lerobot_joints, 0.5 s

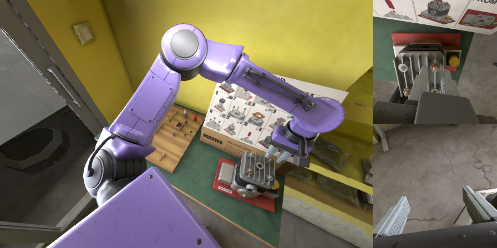R joints 16 27 53 52 -59 -52 37, -100 -287 486, -82 0 -57, 0 100 0, 94. L joints 127 14 58 93 -29 -82 102, 480 15 1049, 1 -1 -100, 28 -96 1, 26. Torso joints 777. Base. Head 48 50. Camera 103 56 1488, 43 47 -77, 74 -68 0
{"right_j1.pos": 16.5, "right_j2.pos": 26.7, "right_j3.pos": 52.5, "right_j4.pos": 51.5, "right_j5.pos": -58.9, "right_j6.pos": -51.7, "right_j7.pos": 36.7, "right_grip.pos": 100, "left_j1.pos": 127.4, "left_j2.pos": 13.5, "left_j3.pos": 57.6, "left_j4.pos": 93.3, "left_j5.pos": -29.2, "left_j6.pos": -82.5, "left_j7.pos": 102.2, "left_grip.pos": 28, "t1.pos": 776.7, "forward.pos": 0.0, "left.pos": 0.0, "turn_left.pos": 0.0, "pan.pos": 47.5, "tilt.pos": 50.0}

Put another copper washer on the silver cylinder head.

{"right_j1.pos": 16.4, "right_j2.pos": 26.6, "right_j3.pos": 52.6, "right_j4.pos": 51.3, "right_j5.pos": -58.9, "right_j6.pos": -51.7, "right_j7.pos": 36.6, "right_grip.pos": 100, "left_j1.pos": 129.9, "left_j2.pos": 37.7, "left_j3.pos": 56.3, "left_j4.pos": 113.1, "left_j5.pos": -38.4, "left_j6.pos": -86.4, "left_j7.pos": 84.2, "left_grip.pos": 28, "t1.pos": 777.2, "forward.pos": 0.0, "left.pos": -0.1, "turn_left.pos": 0.0, "pan.pos": 47.5, "tilt.pos": 49.9}
